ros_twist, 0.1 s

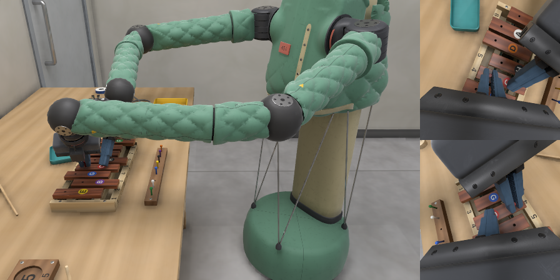R 945 53 59, 49 44 -75, 67 -74 0, 0. L 990 25 59, -20 -46 -87, -91 41 0, 7. Camera 1201 942 567, -51 -73 -45, -82 57 0

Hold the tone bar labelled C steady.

right_twist: {linear: {x: 0.000, y: 0.000, z: 0.000}, angular: {x: 0.00, y: 0.00, z: 0.00}}
right_gripper: {position: 0.000}
left_twist: {linear: {x: -0.005, y: 0.005, z: 0.017}, angular: {x: 0.00, y: 0.00, z: 0.00}}
left_gripper: {position: 0.000}
